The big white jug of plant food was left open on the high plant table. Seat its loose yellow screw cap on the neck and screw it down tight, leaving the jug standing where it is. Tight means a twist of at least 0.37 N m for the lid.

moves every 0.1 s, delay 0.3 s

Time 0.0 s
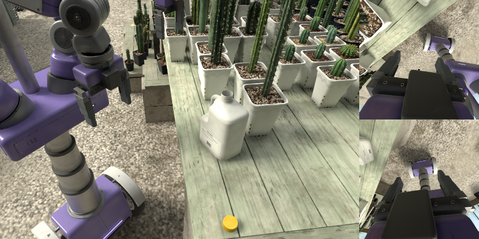C542 R456597365500600500439500421094e384520372 L488593471500600500438500421094e417514483

hold
L502502495
L504506486
L508512474499500499500
L512518463498500498500
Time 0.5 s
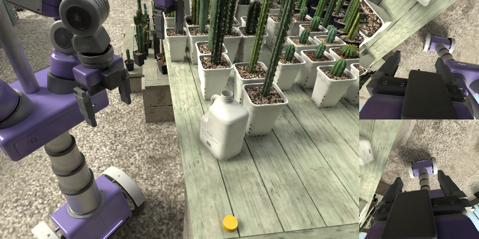C542 R456597365500600500439500421094e384520372 L488593471500600500439500421094e417514483

L515521455497501496500
L516522451496501494500
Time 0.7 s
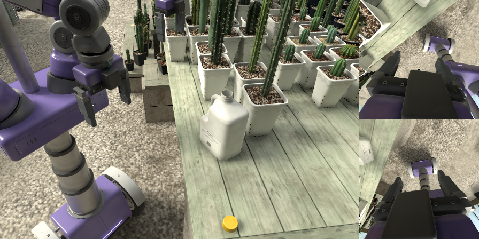C542 R456597365500600500439500421094e384520372 L489595467500600500438500421094e419514482

L516522450494500494500
L516522450494500494500
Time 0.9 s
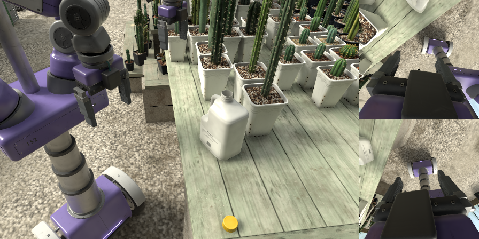C542 R456597365500600500439500421094e384520372 L493600456503600498438500422094e425516480

L517522450494501493500
L517523450494501493500
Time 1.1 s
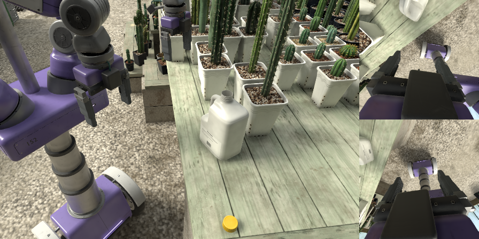C542 R456597365500600500439500421094e384520372 L496604447507600495438500422094e428516479

L516525451494500493500
L516526452494500493500
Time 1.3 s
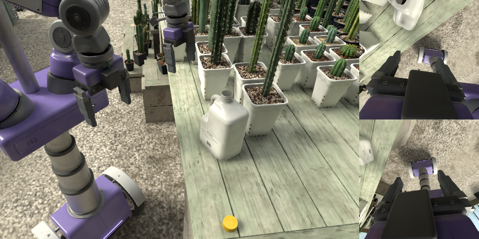C542 R456597365500600500439500421094e384520372 L500609437511599491438500422094e434518477

L516527453494501493500
L516529454494501493500
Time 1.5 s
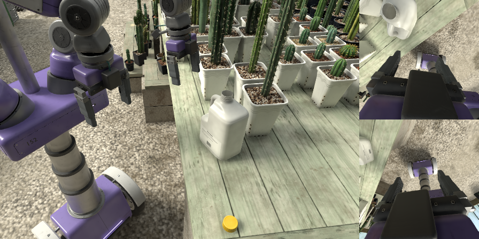C542 R456597365500600500439500421094e384520372 L503614426516598487437500422094e440520474

L516530455494501493500
L516531455494501493476
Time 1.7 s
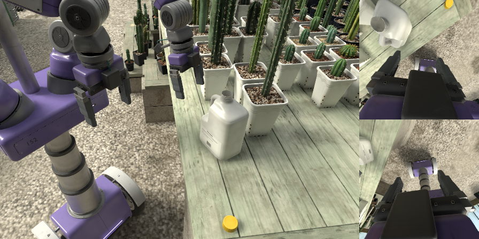C542 R456597365500600500439500421094e384520372 L507620416520596483437499422094e446522469

L516533457495500492500
L515534458495500492500
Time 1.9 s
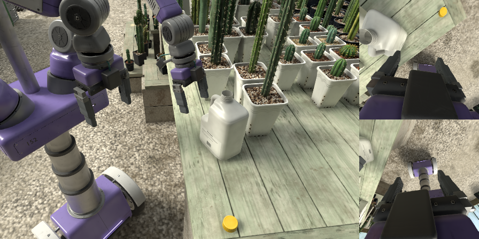C542 R456597365500600500439500421094e384520372 L510626406525594478436499423094e452526463

L515535459494501493500
L515536460494501493500
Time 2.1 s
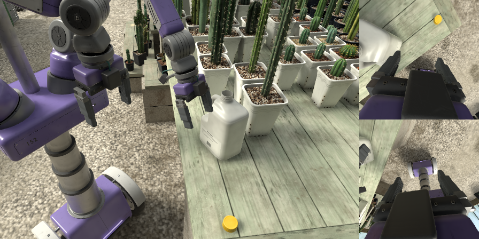C542 R456597365500600500439500421094e384520372 L515635394531591474436500423084e459532451

L515537462494500493500
L514538462495500493500
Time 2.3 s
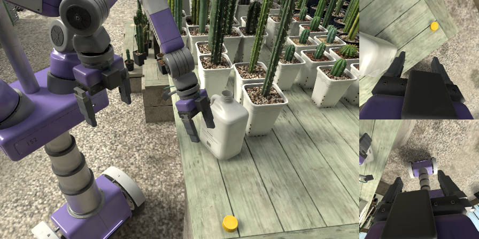C542 R456597365500600500439500421094e384520372 L517643384535589470435499424070e462537441

L514539464496500494500
L514540465497500495500
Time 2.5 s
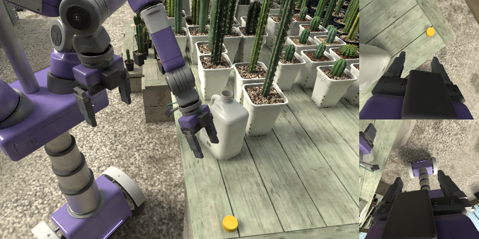C542 R456597365500600500439500421094e384520372 L520649378538586467435499424070e462540435

L513540468498500496500
L512538470
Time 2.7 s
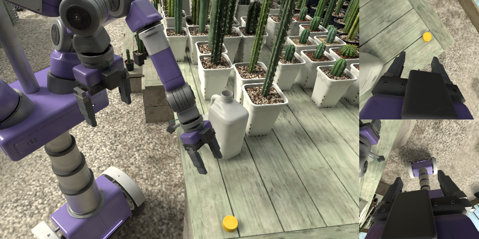C542 R456597365500600500439500421094e384520372 L522658370541584464435499424070e461548423

L510531476
L507521484
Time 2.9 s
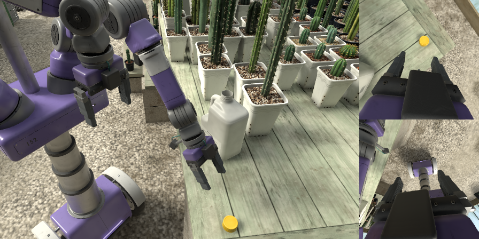C542 R456597365500600500439500421094e384520372 L525669360544581462435500424070e461563411

L505511492
L503505497
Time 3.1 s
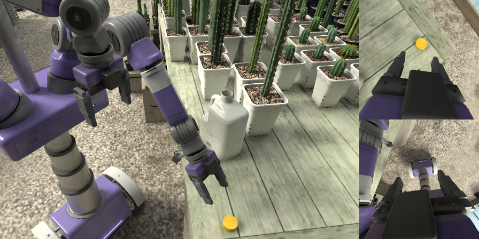C542 R456597365500600500439500421094e384520372 L527675356544581462435500424070e462568409

hold
L501500500
